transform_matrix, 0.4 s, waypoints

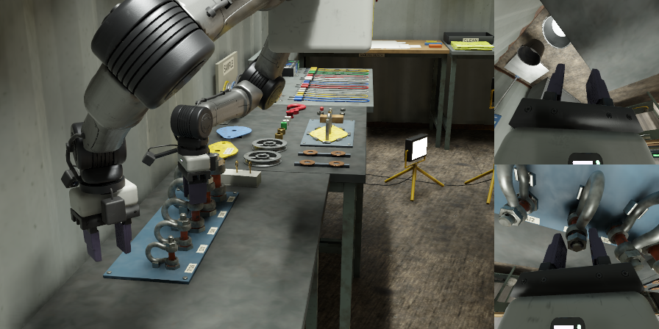R 294 -73 97, 0 0 -100, 50 -87 1, 39. L 316 366 170, -1 0 -100, -72 -70 1, 38. Base. Camera -77 1221 597, 18 -94 -31, -98 -18 -2
right matrix: 0.868 0.497 0.005 0.294 0.497 -0.868 -0.004 -0.073 0.002 0.006 -1.000 0.097; gripper: 0.039
left matrix: 0.697 -0.717 -0.005 0.316 -0.717 -0.697 -0.003 0.366 -0.002 0.006 -1.000 0.170; gripper: 0.038
base: 0.000 0.000 0.000

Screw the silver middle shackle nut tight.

right matrix: 0.094 0.996 0.000 0.294 0.996 -0.094 -0.003 -0.073 -0.003 0.001 -1.000 0.098
left matrix: 0.698 -0.717 -0.005 0.316 -0.717 -0.697 -0.003 0.367 -0.002 0.006 -1.000 0.170
